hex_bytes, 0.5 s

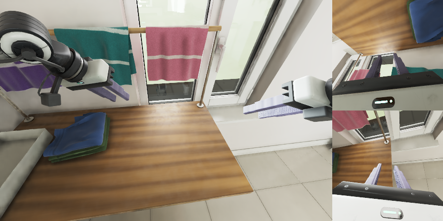R 280 266 288, -24 79 56, 95 31 -2, 47. L -167 265 366, 25 82 51, -97 22 14, 44. Base. Head 0 42. Camera 466, 0 67 74, 100 0 0

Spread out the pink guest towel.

B075E6AC2B73A12783A7B6576BD947A3F498886A8B800800800800800
